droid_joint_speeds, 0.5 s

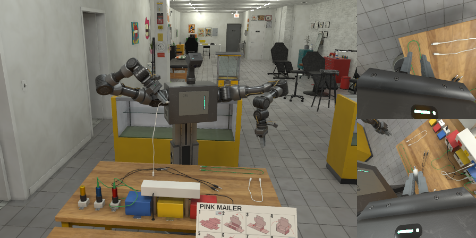R joints 135 67 -84 126 -68 44 126, 383 -255 529, 20 61 -76, 81 -54 -22, 10. L joints 113 56 -121 129 -77 -5 -155, 422 391 205, 10 10 -99, 71 -70 0, 23. Torso joints 841. Base. Camera 2046 -579 943, -93 23 -30, 24 97 0

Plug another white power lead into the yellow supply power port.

[-0.46, -0.01, -0.26, -0.06, 0.31, -0.62, 0.21, 1.00, 0.00, 0.00, 0.00, 0.01, 0.00, 0.00, 0.01, 0.79, -0.001, 0.000, 0.000, 0.000]
